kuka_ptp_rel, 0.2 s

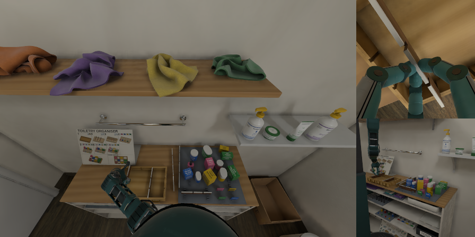R joints -62 22 59 -26 -46 -146, 345 405 75, 7 -3 -100, -78 -62 -3, 0, tips 0 -6 152, 11 6 153, -6 3 151. Torso joints 824. Base. Head 8 44. Camera 112 12 943, 71 10 -69, 14 -99 0

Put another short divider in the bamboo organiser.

PTP_REL {A1 0.01, A2 0.04, A3 -0.32, A4 -0.26, A5 0.13, A6 0.45}
GRIP(18.9)
